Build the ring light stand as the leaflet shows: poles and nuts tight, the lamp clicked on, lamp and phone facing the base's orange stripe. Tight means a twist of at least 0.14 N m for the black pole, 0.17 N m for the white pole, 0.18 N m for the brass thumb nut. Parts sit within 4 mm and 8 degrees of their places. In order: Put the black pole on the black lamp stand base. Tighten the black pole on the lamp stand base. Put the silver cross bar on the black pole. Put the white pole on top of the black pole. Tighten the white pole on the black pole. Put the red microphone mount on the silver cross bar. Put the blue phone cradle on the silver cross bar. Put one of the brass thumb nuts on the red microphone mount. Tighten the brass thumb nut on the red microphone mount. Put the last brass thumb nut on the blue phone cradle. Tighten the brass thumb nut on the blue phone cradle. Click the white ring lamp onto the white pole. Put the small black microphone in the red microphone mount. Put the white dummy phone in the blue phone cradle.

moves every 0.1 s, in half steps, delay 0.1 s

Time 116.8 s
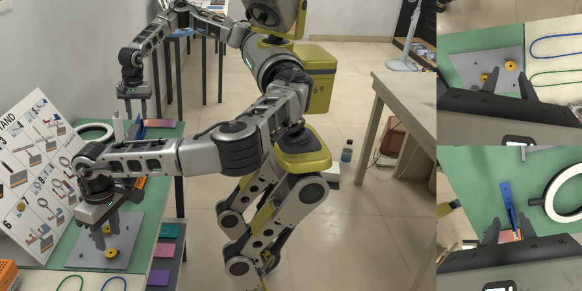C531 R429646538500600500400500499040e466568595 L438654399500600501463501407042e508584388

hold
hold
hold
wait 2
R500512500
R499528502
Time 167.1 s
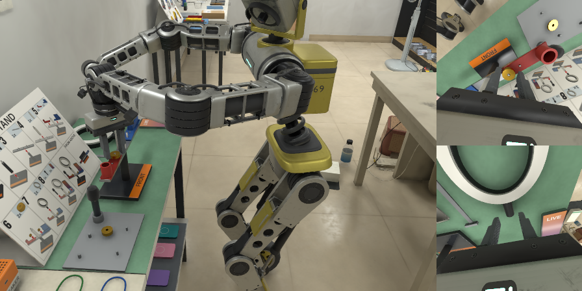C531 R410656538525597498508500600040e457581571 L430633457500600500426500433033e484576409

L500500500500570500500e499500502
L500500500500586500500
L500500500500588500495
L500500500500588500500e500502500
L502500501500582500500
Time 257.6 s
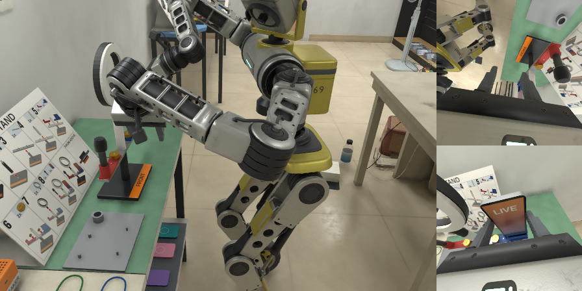C531 R434602506414551503504500600069e468546569 L458608439503587550400500505050e520582383

R500512500
R500514500
R500500500
hold
R498500499501500498500
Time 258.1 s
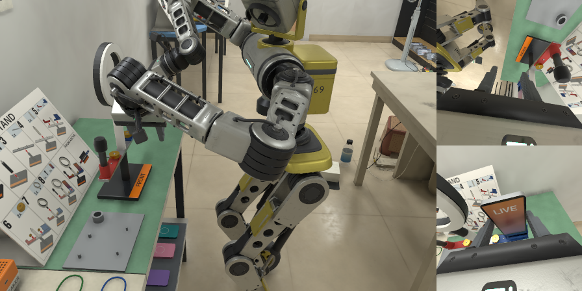C531 R434602506414550503504501600069e467546569 L458608439503587550400500505050e520582383

hold
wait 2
R500498503
R500496503
R500496503
hold
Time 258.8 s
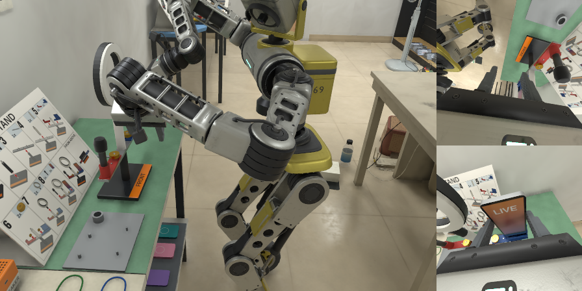C531 R434602506414551503504500600069e467546569 L458608439503587550400500505050e520582383

hold
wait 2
R500502500
R500504500
R500508500
R500510500
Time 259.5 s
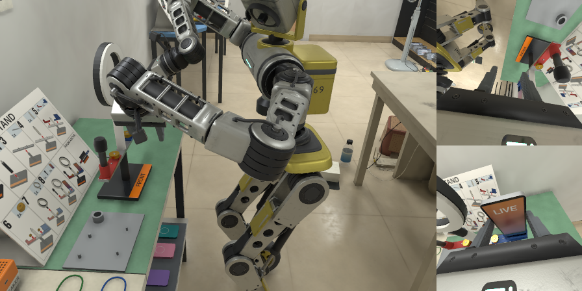C531 R434602506414551503504501600069e467546569 L458608439503587550400500505050e520582383

R500510500
R500510500
R500510500
R500512500
R500512500
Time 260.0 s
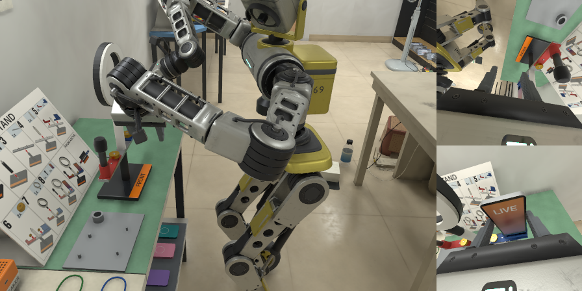C531 R434605506414551503504501600069e466548569 L458608439503587550400500505050e520582383

R500512500
R501510498
R501508498
R500510500
R500510500
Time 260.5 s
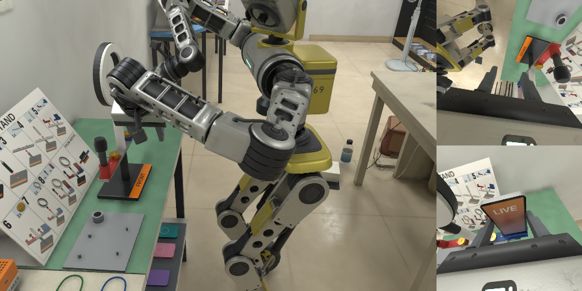C531 R434608506414551503504500600069e466550568 L458608439503587550400500505050e520582383

R500510500
R500512500
R500512500
R500510500
R500510500
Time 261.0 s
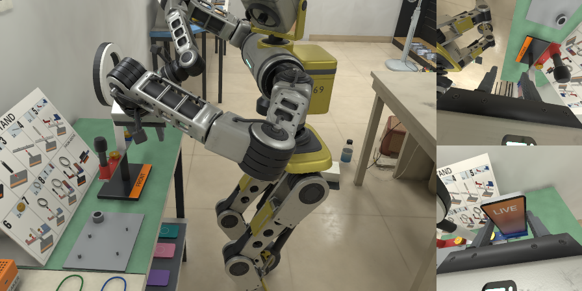C531 R434612506414551503504500600069e465551567 L458608439503587550400500505050e520582383

R500510500
R500510500
R500512500
R500510500
R500500500
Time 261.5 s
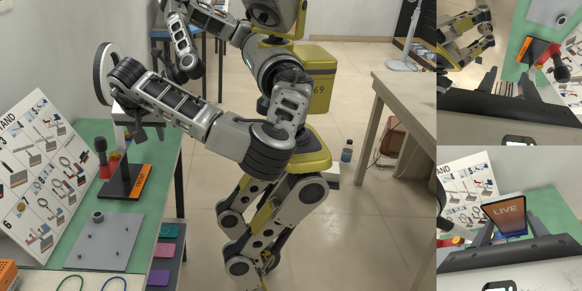C531 R434614506413550503504501600069e464553566 L459608439502587550400500505050e520582383

hold
hold
hold
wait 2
R500500500500500500521
hold
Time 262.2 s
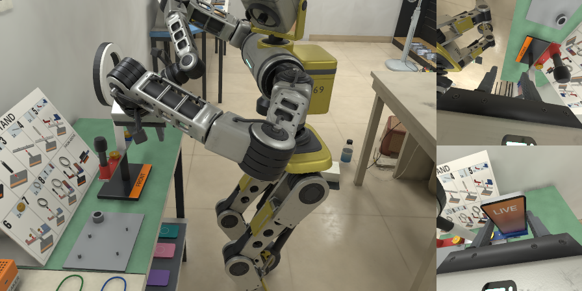C531 R434614506414551503504500600069e464553566 L458608439503587550400500505050e520582383

hold
hold
hold
hold
R504492501
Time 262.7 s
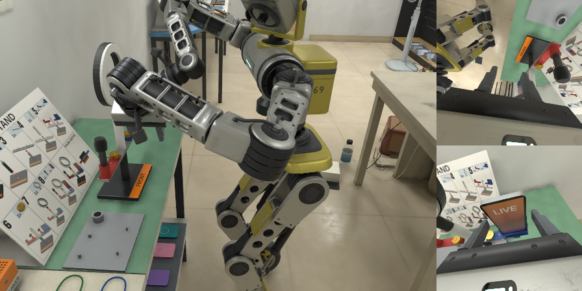C531 R434614506414551503504500600090e464553566 L458608439503587550400500505050e520582383

R513482499
R530476500
R548476503
R561482505
R564494507e515474473
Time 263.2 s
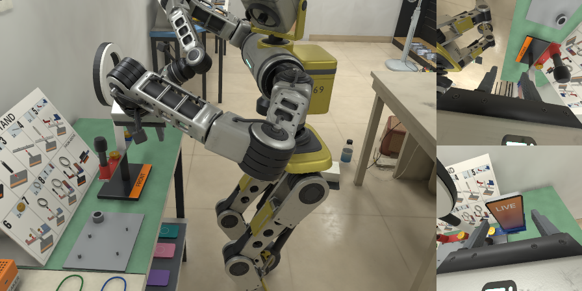C531 R440609506414551503504501600090e465550566 L458608439503587550400500505050e520582383

R550500507e519468474
R532500504e514476481
R515500503e507488490
hold
hold
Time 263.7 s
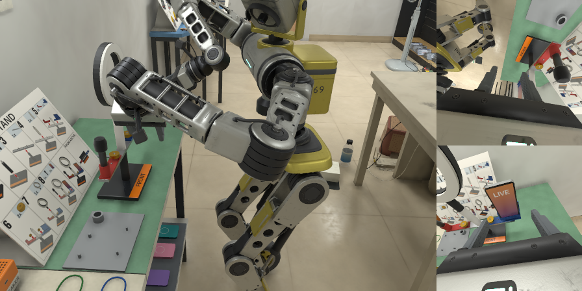C531 R452608508414550503504501600090e469544561 L458608439503587550400500505050e520582383

hold
hold
hold
hold
hold
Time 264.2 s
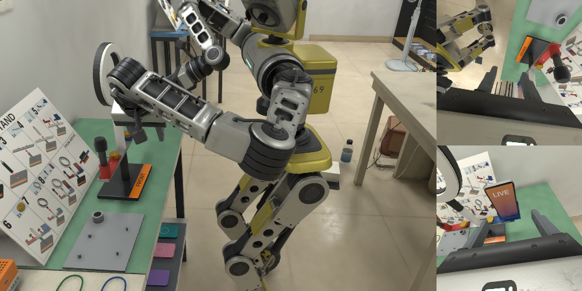C531 R451608508414550503504500600090e469544561 L458608439503587550400500505050e520582383

hold
hold
hold
hold
hold
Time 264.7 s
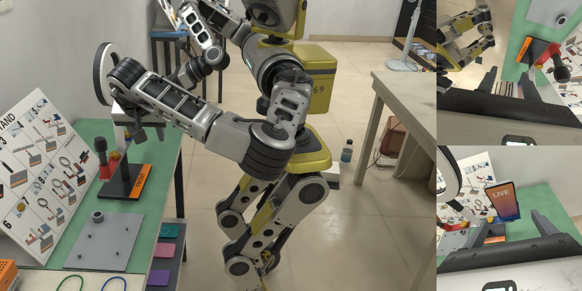C531 R451608508414550503504500600090e469544561 L458608439503587550400500505050e520582383

done
